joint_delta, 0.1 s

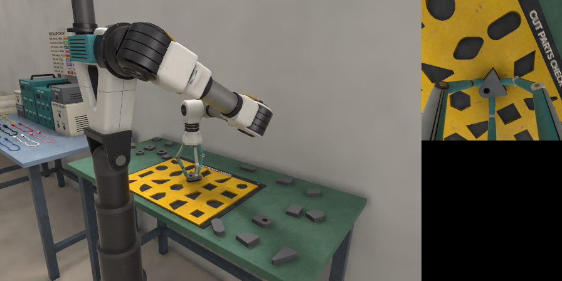R joints 58 15 -85 91 -120 87 -51, 401 82 32, 0 0 -100, 58 -81 0, 39, tips 0 -26 198, 22 14 199, -23 14 199. Torso joints 515. Base. Camera -358 -816 572, 66 68 -31, 72 -69 0

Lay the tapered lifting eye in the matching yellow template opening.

R499500500500499497501485t500525493i466481485m535480485 B500500500
